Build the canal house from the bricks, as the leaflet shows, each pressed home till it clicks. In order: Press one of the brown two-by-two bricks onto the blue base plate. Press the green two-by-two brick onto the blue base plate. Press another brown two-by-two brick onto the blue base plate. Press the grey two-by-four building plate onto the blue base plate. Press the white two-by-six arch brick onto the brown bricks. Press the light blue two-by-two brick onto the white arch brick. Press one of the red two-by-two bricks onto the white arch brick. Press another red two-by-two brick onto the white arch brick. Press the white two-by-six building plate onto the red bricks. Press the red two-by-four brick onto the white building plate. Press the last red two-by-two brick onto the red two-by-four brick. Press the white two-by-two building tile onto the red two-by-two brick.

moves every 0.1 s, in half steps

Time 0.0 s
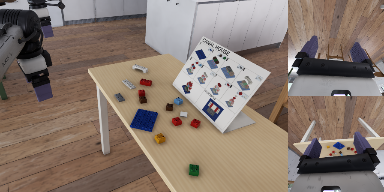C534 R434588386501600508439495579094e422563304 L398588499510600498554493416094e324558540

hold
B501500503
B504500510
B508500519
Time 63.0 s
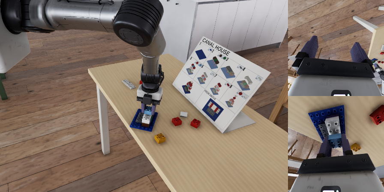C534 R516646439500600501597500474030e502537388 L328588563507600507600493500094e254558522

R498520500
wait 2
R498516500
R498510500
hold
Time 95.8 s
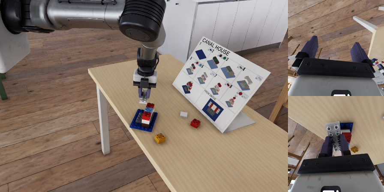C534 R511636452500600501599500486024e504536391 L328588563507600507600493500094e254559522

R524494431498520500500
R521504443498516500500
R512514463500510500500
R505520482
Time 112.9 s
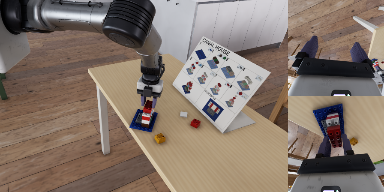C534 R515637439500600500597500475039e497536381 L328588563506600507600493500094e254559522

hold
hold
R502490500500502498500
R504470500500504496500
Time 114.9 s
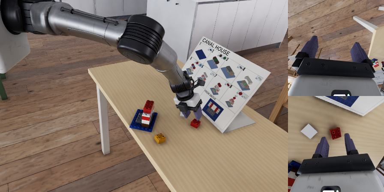C534 R564648436544590500570466438046e504551390 L328588563506600507600494500094e254559522

hold
hold
R504506500499500512500e507500512
R510514499499500524500
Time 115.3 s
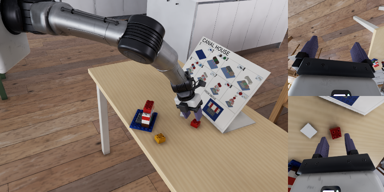C534 R564649435539592500572469438046e505551391 L327588563506600507600494500094e254559522

R512516501500500532500
R510516499500502536500
R508516500500502536500
R508516502500500534500
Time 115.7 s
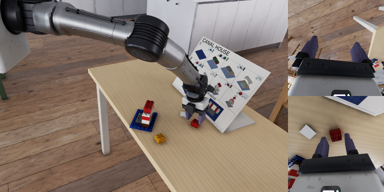C534 R566652435518598499576486437046e508553399 L328588563506600507600493500094e254559522

R506518502502500530500
R504518502501500524500
R502522500501500514500
R502524500
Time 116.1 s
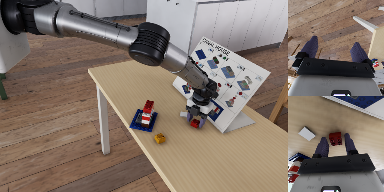C534 R567657436500600501578500437046e510559405 L328588563506600507600494500094e254559522

hold
R500504500
hold
hold
R500500500500500500460
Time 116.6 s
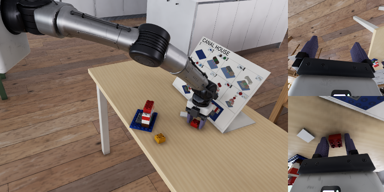C534 R567658436500600500578500437046e511561406 L328588563506600507600493500094e254559522

R500500500500500500460
R500500500500500500460
R500500500500500500460
hold
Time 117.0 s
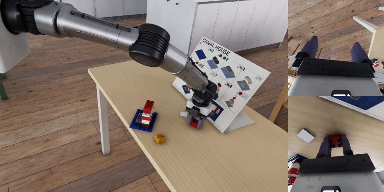C534 R567658436500600500578500437031e511561406 L328588563506600507600493500094e254559522

hold
R498498500
R490480501
R478460501500496500500
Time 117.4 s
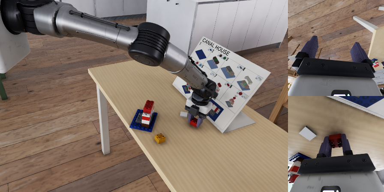C534 R566655436500600500578500437030e510559405 L328588563506600507600493500094e254559522

R456448500498490500500
R432446504500484500500
R416448506500480502500
R410452507500478502500
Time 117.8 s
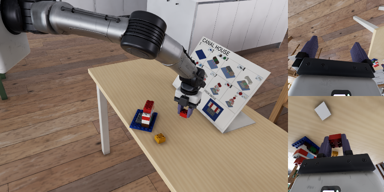C534 R551644437500600500585500447030e506549393 L328588563506600507600493500094e254559522

R410454507500476502500e469460448
R410456505500476502500e467464450
R408458505500476502500e467468454
R410460507500478502500
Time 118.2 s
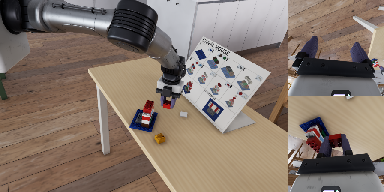C534 R533635438500600500593500463030e499541383 L328588563506600507600493500094e254559522

R418464506500480502500
R428472504500482500500
R438486503502488500500
R450500503502492502500e489496489
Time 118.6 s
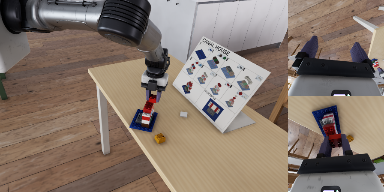C534 R518630439501600501596500473030e495535378 L328588563506600507600493500094e254559522

R470512502500494502500e498506496
R488516503
R496512502
hold
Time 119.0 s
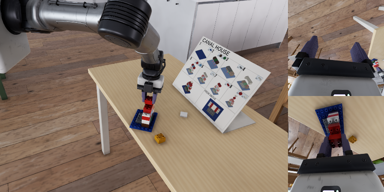C534 R515632440500600500597500475030e495536378 L328588563506600507600493500094e254559522

hold
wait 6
R500502500
R500506498
R500508498
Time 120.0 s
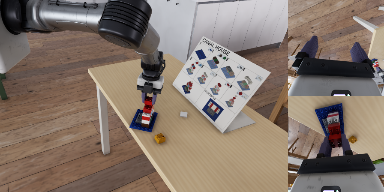C534 R515633439500600500597500475030e495536378 L328588563506600507600493500094e254559522

R500506500
R500506500
R500506500
R500506500
